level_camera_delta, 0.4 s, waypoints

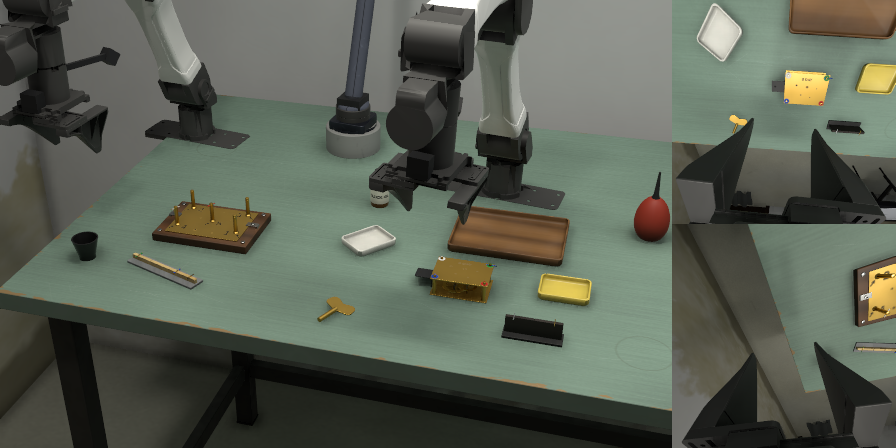R -415 614 1360, -2 100 1, 92 2 -39, 75. L 127 608 1113, -4 100 -1, 90 3 -43, 75. Camera 742, -1 49 87, 100 1 0

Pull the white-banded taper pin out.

R508503496500503500454
